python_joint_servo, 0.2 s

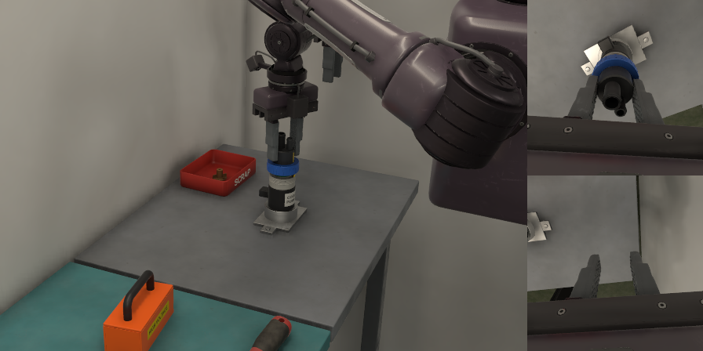R joints -19 134 16 109 -66 35 131, 443 -367 221, 0 0 -100, 0 -100 0, 34. L joints 114 -14 -112 76 -69 29 150, 444 -133 137, 0 0 -100, -50 -87 0, 38. Torso joints 744. Base. Camera -57 1058 668, 38 -83 -41, -91 -42 3
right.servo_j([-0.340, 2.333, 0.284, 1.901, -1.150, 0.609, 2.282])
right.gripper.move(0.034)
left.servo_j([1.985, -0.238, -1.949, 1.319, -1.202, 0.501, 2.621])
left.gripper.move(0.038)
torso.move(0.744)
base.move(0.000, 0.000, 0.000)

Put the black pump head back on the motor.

left.servo_j([1.962, -0.241, -1.959, 1.317, -1.191, 0.482, 2.624])
left.gripper.move(0.029)
